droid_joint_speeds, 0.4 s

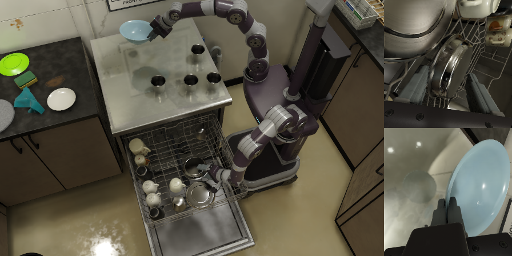R joints 26 13 14 76 -1 39 -73, 552 -433 1021, 55 -28 -79, 55 -59 59, 7. L joints 19 48 61 68 -71 -54 -88, 465 147 568, 52 -63 -58, 36 -46 81, 63. Torso joints 524. Base. Camera 753 857 2241, -16 -50 -85, -95 31 0

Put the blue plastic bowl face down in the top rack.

[-0.44, -0.32, 0.01, 0.24, -0.13, 0.05, 0.63, 1.00, 0.14, -0.13, 0.03, 0.13, -0.12, -0.01, -0.03, 0.33, 0.000, 0.000, 0.000, 0.000]
